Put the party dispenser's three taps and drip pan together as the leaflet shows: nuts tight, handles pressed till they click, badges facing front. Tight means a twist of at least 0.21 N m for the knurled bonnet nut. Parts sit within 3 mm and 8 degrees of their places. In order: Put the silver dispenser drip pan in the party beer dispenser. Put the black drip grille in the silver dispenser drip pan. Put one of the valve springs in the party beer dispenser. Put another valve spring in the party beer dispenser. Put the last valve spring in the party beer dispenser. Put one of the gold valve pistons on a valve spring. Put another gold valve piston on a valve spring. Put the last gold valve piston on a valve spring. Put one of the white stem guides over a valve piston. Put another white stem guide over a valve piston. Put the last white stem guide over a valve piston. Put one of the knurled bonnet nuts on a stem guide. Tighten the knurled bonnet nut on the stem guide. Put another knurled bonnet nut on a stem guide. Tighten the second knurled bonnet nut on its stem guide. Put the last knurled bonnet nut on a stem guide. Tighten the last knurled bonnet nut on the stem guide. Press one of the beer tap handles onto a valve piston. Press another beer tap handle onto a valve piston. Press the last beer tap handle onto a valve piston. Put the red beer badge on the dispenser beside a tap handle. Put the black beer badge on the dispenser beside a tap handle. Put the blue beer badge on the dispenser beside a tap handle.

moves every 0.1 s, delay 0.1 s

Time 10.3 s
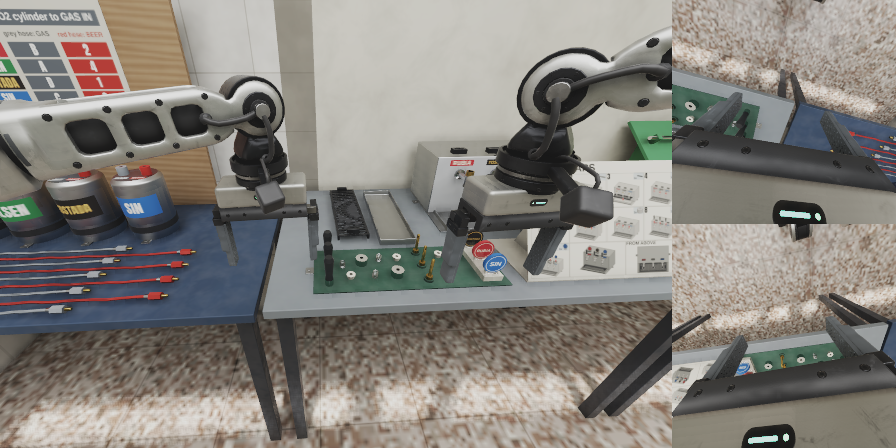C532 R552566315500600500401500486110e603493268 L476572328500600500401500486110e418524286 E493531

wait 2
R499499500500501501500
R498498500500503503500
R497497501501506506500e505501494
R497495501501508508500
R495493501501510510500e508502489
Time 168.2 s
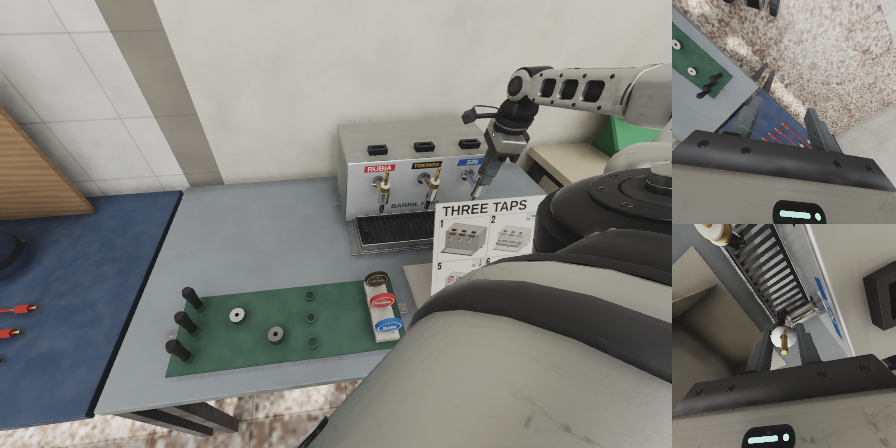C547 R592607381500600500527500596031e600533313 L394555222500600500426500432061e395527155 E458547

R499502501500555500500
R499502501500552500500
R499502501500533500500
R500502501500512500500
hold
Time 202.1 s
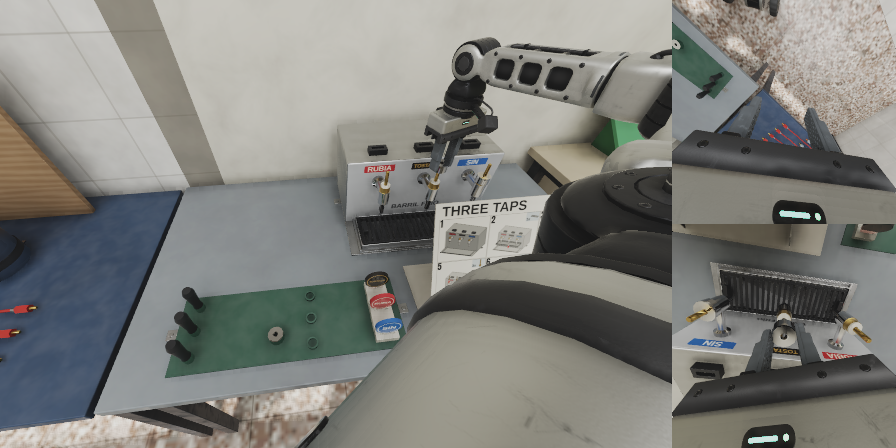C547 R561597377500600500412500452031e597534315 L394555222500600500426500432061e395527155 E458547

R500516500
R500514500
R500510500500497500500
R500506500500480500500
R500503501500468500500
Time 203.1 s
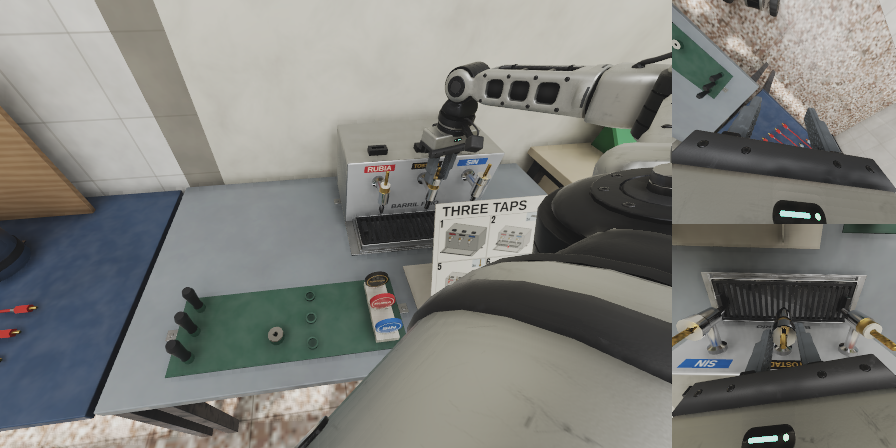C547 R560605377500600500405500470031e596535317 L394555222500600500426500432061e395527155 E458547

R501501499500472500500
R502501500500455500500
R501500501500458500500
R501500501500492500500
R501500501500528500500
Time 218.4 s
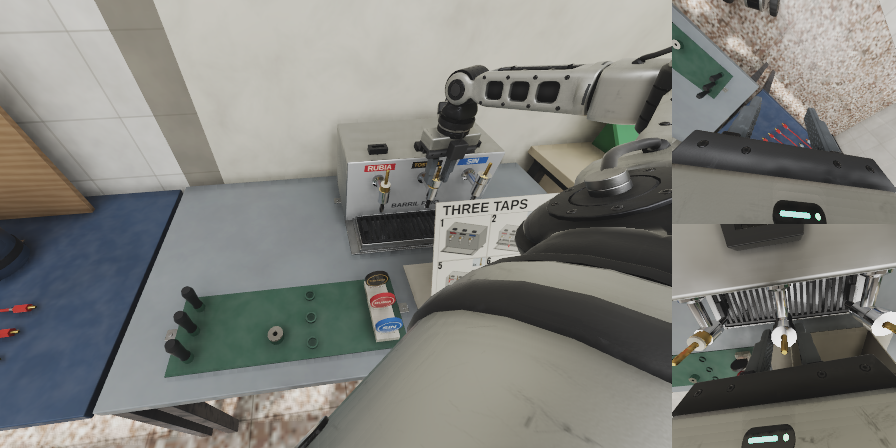C547 R561607377500600500597500523031e596533317 L394554222500600500426500432061e395526155 E458547

R500500500500549500500
R500500500500554500500
R500500500500554500500
R500500500500554500500
R500500500500554500500
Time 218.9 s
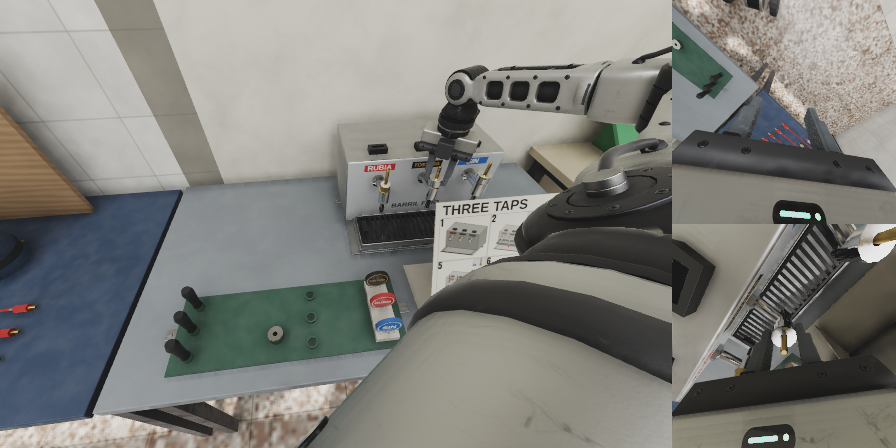C547 R561607377500600500582500443031e596533317 L394554222500600500426500432061e395526155 E458547

R500500501500554500500
R500500501500555500500e500504500 Le499500500
R500500501500555500500
R500500501500554500500
R500500501500554500500
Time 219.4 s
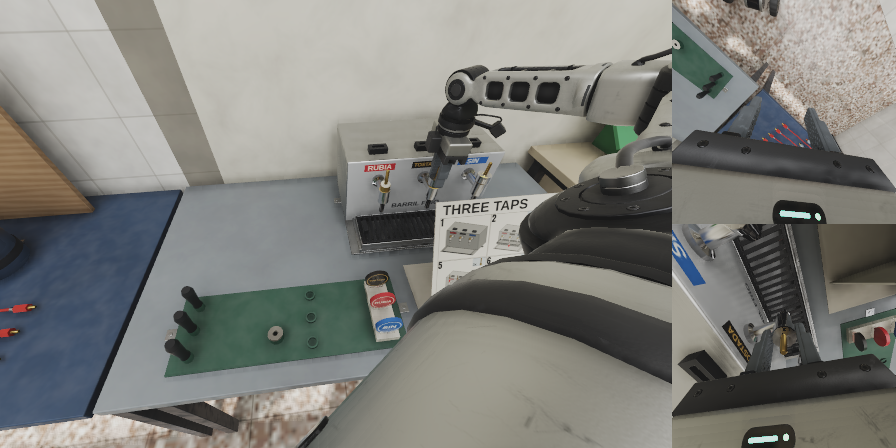C547 R561606377500600500494500400031e596533317 L394554222500600500426500432061e395526155 E458547

R500500501500555500500
R500500501500555500500
R500500501500554500500
R500500501500554500500
R500500501500554500500
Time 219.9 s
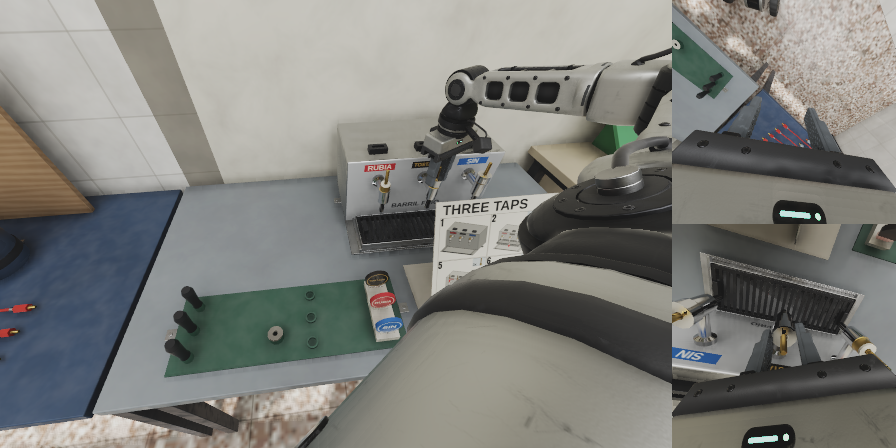C547 R561607377500600500412500453031e596533317 L394554222500600500426500432061e395526155 E458547

R500500501500554500500
R500500501501555499500
R500500501501555499500
R500500501500554500500
R500500501500554500500
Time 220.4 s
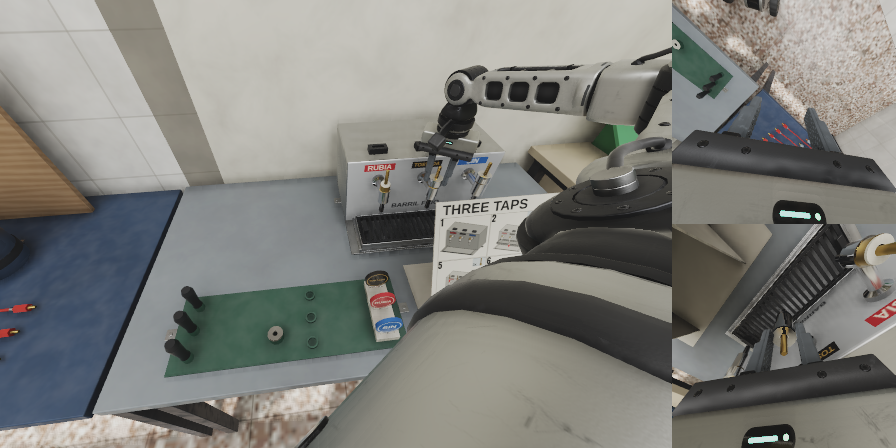C547 R560607377500600500414500550031e596533317 L394554222500600500426500432061e395526155 E458547

R500500501500554500500
R500500501500554500500
R500500501500555500500
R500500501500555500500
R500500501500554500500
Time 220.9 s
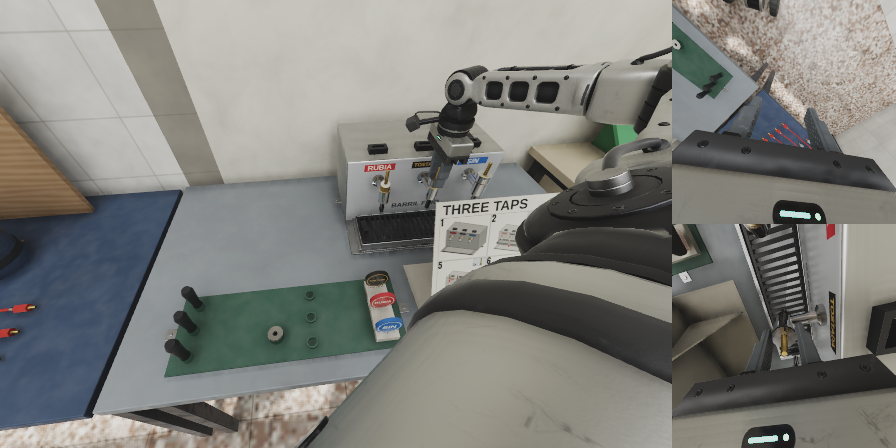C547 R560607377500600500498500600031e596533317 L394554222500600500426500432061e395526155 E458547

R500500501500554500500
R500500501500542500500
R500500501500521500500
hold
hold
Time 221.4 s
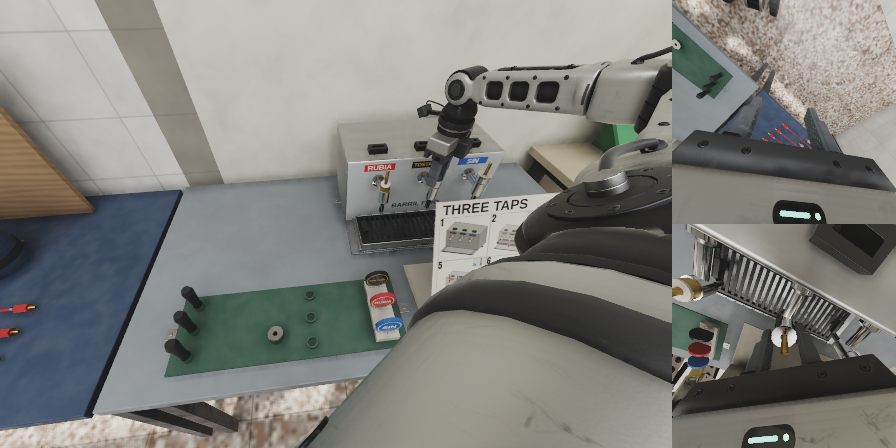C547 R560607377500600500570501572031e596533317 L394554222500600500426500432061e395526155 E458547

R500500501501500500510
hold
R500501500500499500500
hold
R500500499500496500500
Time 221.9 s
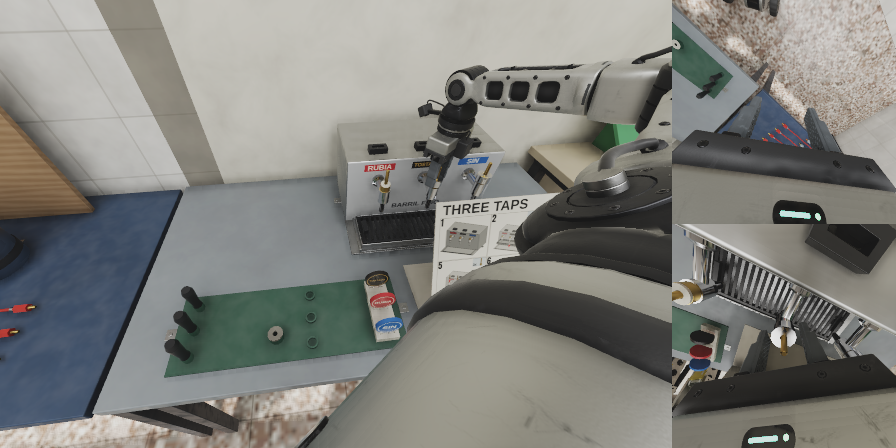C547 R560607377500600500570500571041e596533317 L394554222500600500426500432061e395526155 E458547

R500500500500477500500
R500500500500457500500
R500500500500448500500
R500500500500446500500
R500500500500446500500
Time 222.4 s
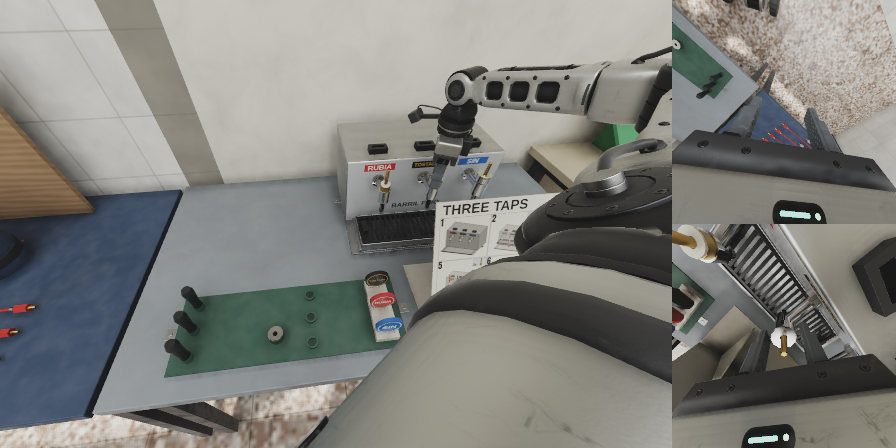C547 R560607377500600500524500597041e596533317 L394554222500600500426500432061e395526155 E458547

R500500500500446500500
R500500500500445500500
R500500500500445500500
R500500500500446500500
R500500500500446500500
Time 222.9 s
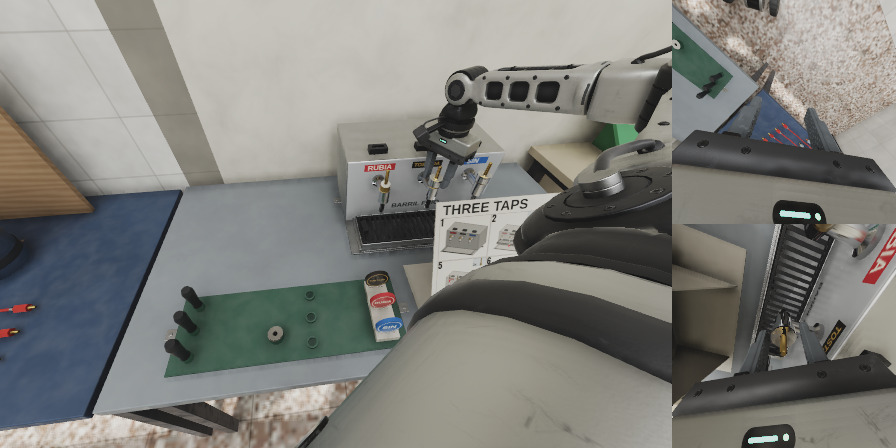C547 R560607377500600500429500571041e596533317 L394554222500600500426500432061e395526155 E458547

R500500500500446500500
R500500500500446500500
R500500500500446500500
R500499500500446500500
R500499500500446500500
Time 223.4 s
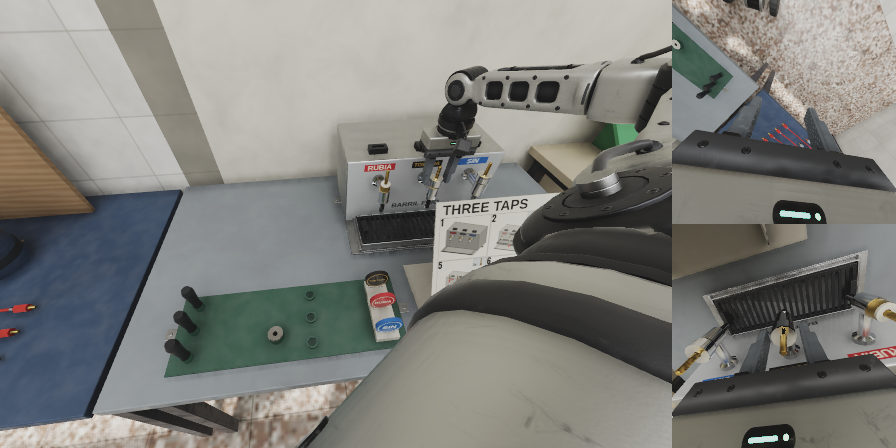C547 R560607377500600500403500477041e595533317 L394554222500600500426500432061e395526155 E458547

R500500500500445500500
R500501500500445500500
R500500500500446500500
R500500500500446500500
R500500500500446500500
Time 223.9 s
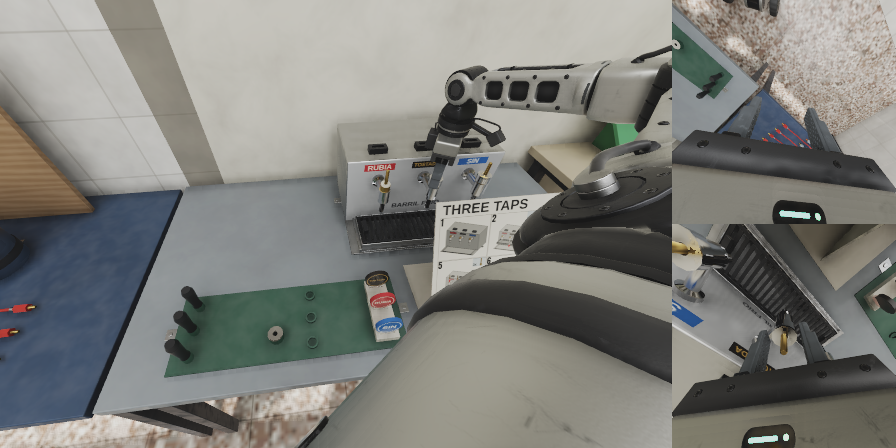C547 R560607377500600500469500405041e595533317 L394554222500600500426500432061e395526155 E458547

R500500500500446500500
R500500500500446500500
R500500500500446500500
R500500500500446500500
R500500500500445500500
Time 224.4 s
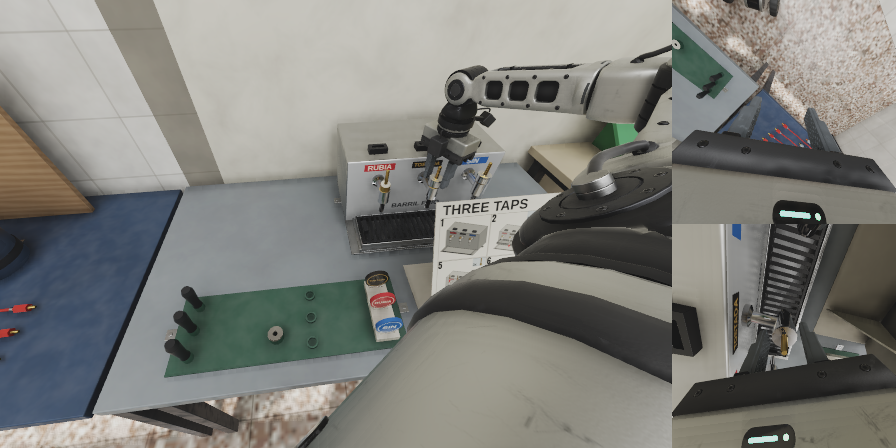C547 R560607377500600500564500424041e595533317 L394554222500600500426500432061e395526155 E458547

R500500500500445500500
R500500500500446500500
R500500500500450500500
R500500500500468500500
hold
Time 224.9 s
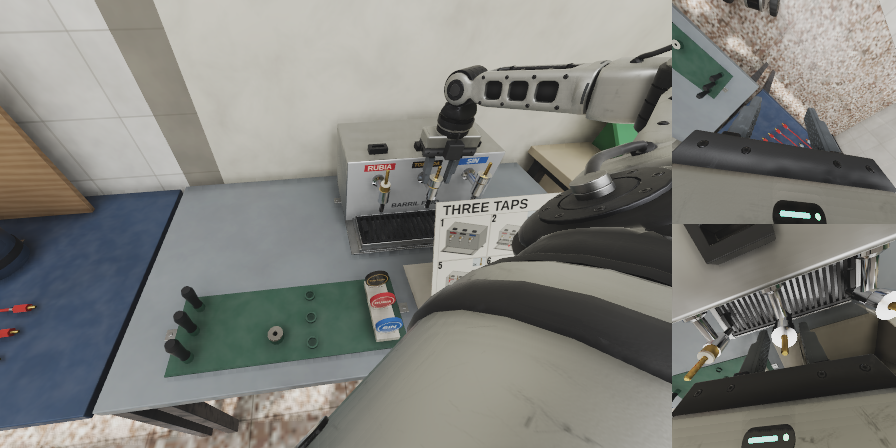C547 R560607377500600500599500513041e595533317 L394554222500600500426500432061e395526155 E458547

hold
hold
R500500500500500500460
R500500500500500500460
R500500500500500500463
